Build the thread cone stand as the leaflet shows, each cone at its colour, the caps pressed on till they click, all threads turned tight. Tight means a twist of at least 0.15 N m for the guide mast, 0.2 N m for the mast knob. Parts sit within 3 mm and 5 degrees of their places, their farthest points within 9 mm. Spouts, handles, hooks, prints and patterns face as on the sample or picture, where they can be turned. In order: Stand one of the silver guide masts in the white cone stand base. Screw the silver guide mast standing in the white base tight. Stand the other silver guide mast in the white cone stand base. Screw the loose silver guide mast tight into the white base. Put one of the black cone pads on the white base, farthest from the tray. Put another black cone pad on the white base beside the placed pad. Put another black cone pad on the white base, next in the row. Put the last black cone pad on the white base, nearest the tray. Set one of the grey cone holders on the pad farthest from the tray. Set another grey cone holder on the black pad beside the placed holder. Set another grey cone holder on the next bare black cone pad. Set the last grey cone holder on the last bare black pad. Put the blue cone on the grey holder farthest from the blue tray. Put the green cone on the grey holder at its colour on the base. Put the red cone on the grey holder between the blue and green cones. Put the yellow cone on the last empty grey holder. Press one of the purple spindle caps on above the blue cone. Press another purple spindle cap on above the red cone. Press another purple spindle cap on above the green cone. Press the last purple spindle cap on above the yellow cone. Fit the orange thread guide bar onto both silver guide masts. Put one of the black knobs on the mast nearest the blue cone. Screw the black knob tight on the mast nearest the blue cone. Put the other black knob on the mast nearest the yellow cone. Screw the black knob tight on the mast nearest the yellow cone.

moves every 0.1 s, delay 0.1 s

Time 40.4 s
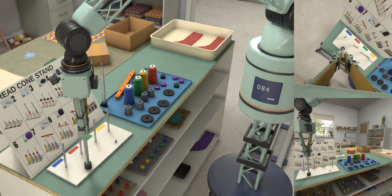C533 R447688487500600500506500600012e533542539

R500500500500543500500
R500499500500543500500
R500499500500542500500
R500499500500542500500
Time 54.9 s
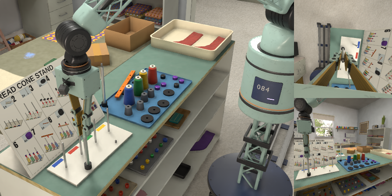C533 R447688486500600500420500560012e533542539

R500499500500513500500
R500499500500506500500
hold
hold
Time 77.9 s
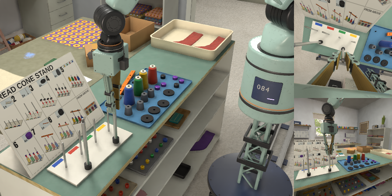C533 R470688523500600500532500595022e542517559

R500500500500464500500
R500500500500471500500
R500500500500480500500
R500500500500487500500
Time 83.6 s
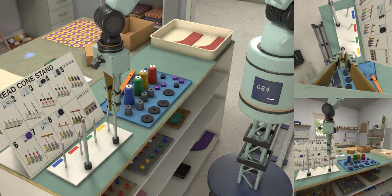C533 R470688523500600500439500579012e542517559

R500500500500500500510
hold
hold
hold
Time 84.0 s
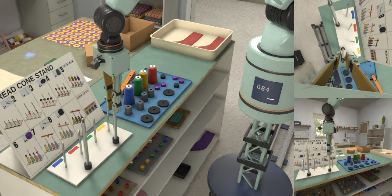C533 R470688523500600500439500579022e542517559

R500500500500497500500
R500500500500482500500
R500500500500467500500
R500500500500459500500
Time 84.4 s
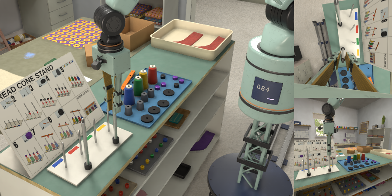C533 R470688523500600500427500568022e542517559

R500500500500457500500
R500500500500457500500
R500500500500458500500
R500500500500458500500
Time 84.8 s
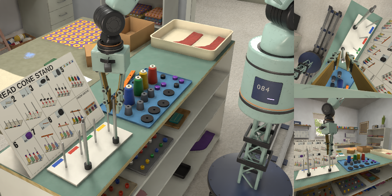C533 R470688523500600500401500512022e542517558

R500500500500457500500
R500500500500457500500
R500500500500458500500
R500500500500458500500
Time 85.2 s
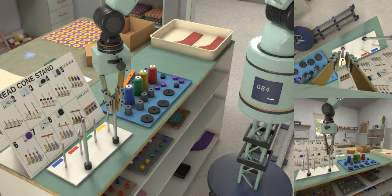C533 R470688523500600500412500452022e542518558

R500500500500458500500
R500500500500458500500
R500500500500458500500
R500500500500457500500
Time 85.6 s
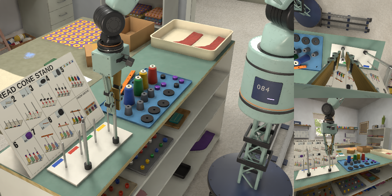C533 R470688523500600500449500414022e542518558

R500500500500457500500
R500500500500458500500
R500500500500458500500
R500500500500458500500
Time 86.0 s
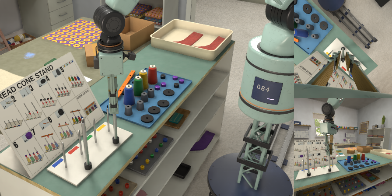C533 R470688523500600500517500401022e542518558

R500500500500457500500
R500500500500457500500
R500500500500458500500
R500500500500458500500
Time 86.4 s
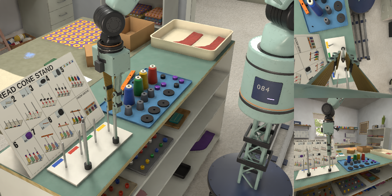C533 R470688523500600500566500425022e542518558

R500500500500458500500
R500500500500458500500
R500500500500458500500
R500500500500457500500
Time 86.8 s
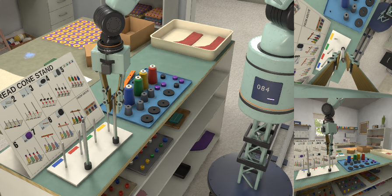C533 R470688523500600500599500484022e542518558

R500500500500457500500
R500500500500458500500
R500500500500458500500
R500500500500458500500
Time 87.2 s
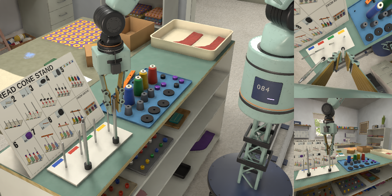C533 R470688523500600500590500544022e542518558

R500500501500457500500
R500500501500457500500
R500499500500458500500
R500500500500458500500
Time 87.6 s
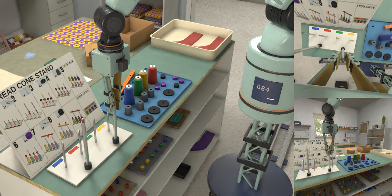C533 R470688523500600500553500585022e542517558

R500500500500459500500
R500500500500464500500
R500500500500470500500
R500500500500479500500
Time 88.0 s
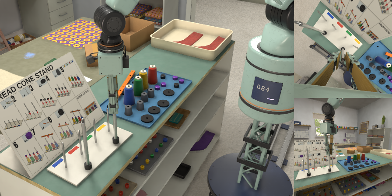C533 R470688523500600500492500600022e542517558

R500500500500488500500
R500500500500495500500
hold
hold
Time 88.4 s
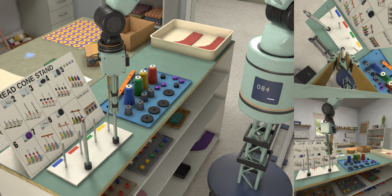C533 R470688523500600500476500597022e542517558

hold
R500500500500500500478
hold
hold
hold
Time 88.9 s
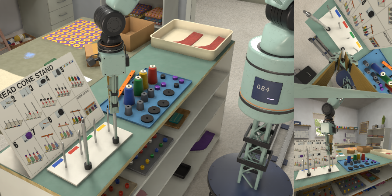C533 R470688523500600500476500597015e542517558

hold
hold
R500499500500503500500
R500499500500517500500
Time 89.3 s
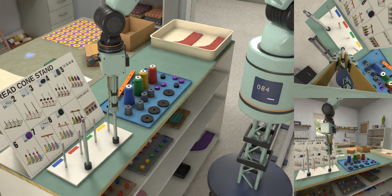C533 R470688523500600500476500597012e542517558

R500500500500533500500
R500500500500541500500
R500499500499542500500
R500500500499542500500
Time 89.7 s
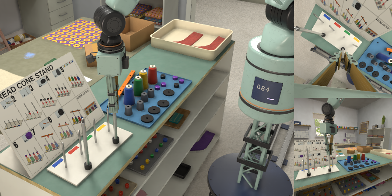C533 R470688523500600500516500599012e542518558

R500500500500542500500
R500499500500542500500
R500499500499543500500
R500499499500543500500
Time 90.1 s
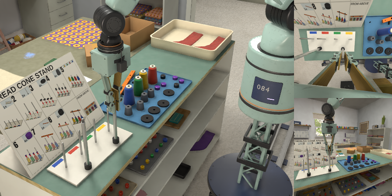C533 R470688523500600500570500572012e542518558

R500500499500542500500
R500500499499542500500
R499500499500543501500
R499500499500543501500
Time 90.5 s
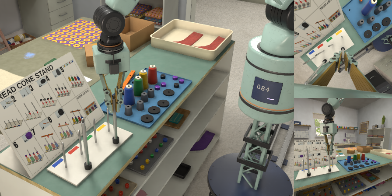C533 R470688523500600500598499518012e542518558

R499499499500542501500
R499499499500542501500
R499500499500543501500
R499500499500543501500
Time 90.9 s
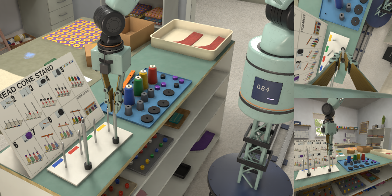C533 R470688523501600500590500457012e542518558

R498500499500542501500
R498500499500542501500
R498500500500542501500
R498500500500543501500
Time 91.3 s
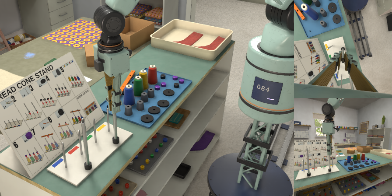C533 R470688523501600500549500413012e542518558

R498500500500543501500
R498499500500542501500
R498499500500542501500
R498499500501543500500
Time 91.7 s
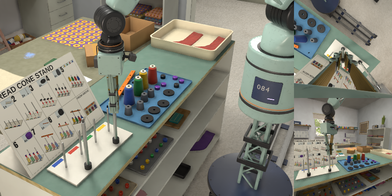C533 R470688523500600500497500400012e542517558

R498500500501543500500
R498500500500542500500
R498500500501542500500
R498500501501542500500
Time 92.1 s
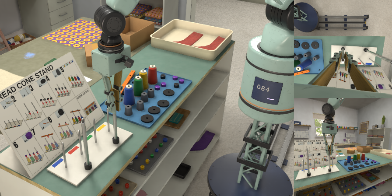C533 R470688523500600500439500421012e542517558

R499499501500542500500
R499500501500543500500
R499500501501543500500
R499500501500542500500
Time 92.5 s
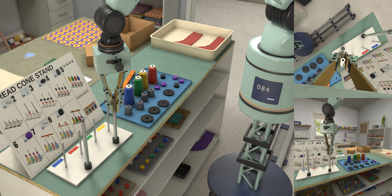C533 R470688523500600499404500471012e542517558

R499499501500542500500
R499500501500542500500
R499500501500541500500
R499499501500537500500
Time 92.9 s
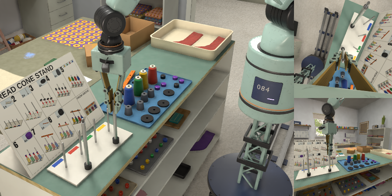C533 R470689522500600500408500539012e542517558

R500499501500530500500
R500499501500521500500
R500499501500513500500
hold
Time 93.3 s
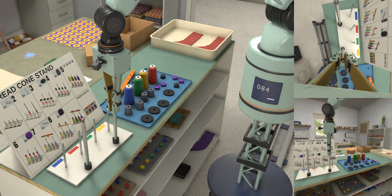C533 R470689523500600500434500575012e542517558

hold
R500499501500500500500
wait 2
R500499501500499500510
hold
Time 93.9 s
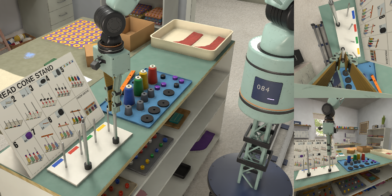C533 R470689523500600500438500578012e542517558

hold
R500500500
R500501499500497500500
R500501500500483500500
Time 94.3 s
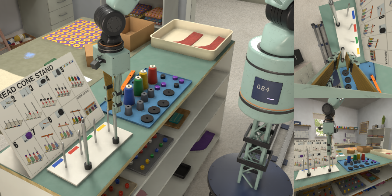C533 R470688523500600500437500578022e542517558

R500500500500467500500
R500500500500459500500
R500500500500458500500
R500500500500458500500
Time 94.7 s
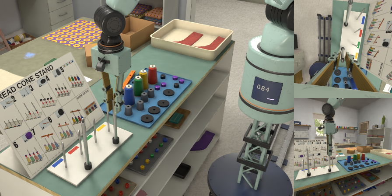C533 R470688523500600500412500548022e542517558

R500500500500457500500
R500500500500457500500
R500500500500458500500
R500500500500458500500
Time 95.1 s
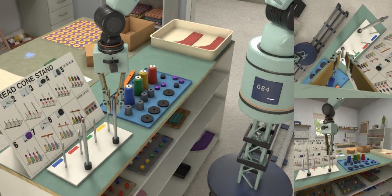C533 R470688523500600500401500488022e542517558

R500500500500457500500
R500500500501457500500
R500500500501458500500
R500500500500458500500
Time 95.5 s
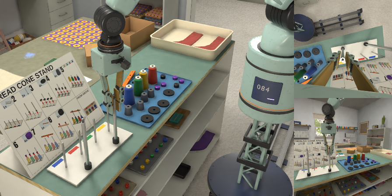C533 R470688523500600500427500432022e542518558

R500500500500458500500
R500500500500458500500
R501500500500458500500
R500500500500457500500
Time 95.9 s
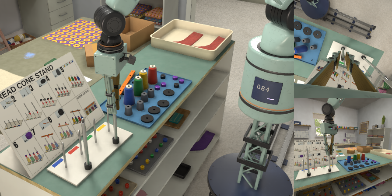C533 R470688523500600500479500402022e542518558

R500500500500457500500
R500500500500458500500
R500500500500458500500
R500499500500458500500
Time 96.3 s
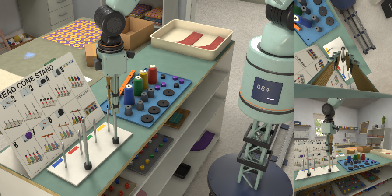C533 R470689523500600500540500408022e542517558

R500500500500458500500
R500500500500458500500
R500500500500457500500
R500500500500457500500
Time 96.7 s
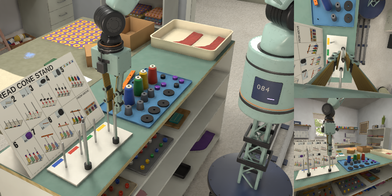C533 R470688523500600500586500449022e542517558

R500500500500458500500
R500500500500458500500
R500500500500458500500
R500500500500458500500
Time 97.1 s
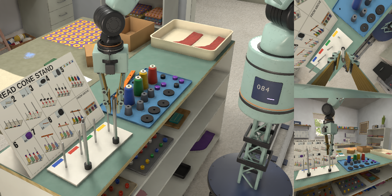C533 R470688523500600500600500508022e542518558

R500500500500458500500
R500500500500457500500
R500500500500457500500
R500500500500458500500
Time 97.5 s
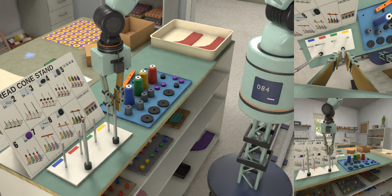C533 R470688523500600500576500565022e542518558

R500500500500458500500
R500500500500458501500
R500500500500458500500
R500500500500464500500
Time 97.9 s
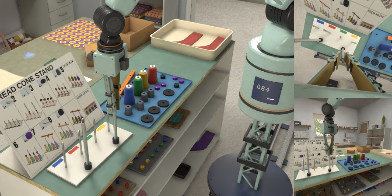C533 R470688523500600500524500597022e542518558

R499500500500471500500
R500500500500480500500
R500500500500487500500
R500500500500494500500
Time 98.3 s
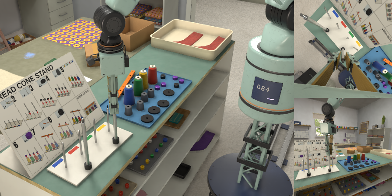C533 R470688523500600500480500598022e542518558

hold
hold
hold
R500500500500500500478
hold
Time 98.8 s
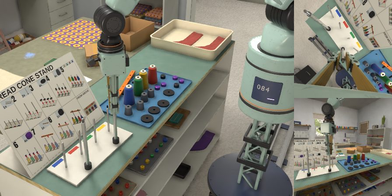C533 R470688523500600500475500597022e542518558

hold
hold
hold
hold
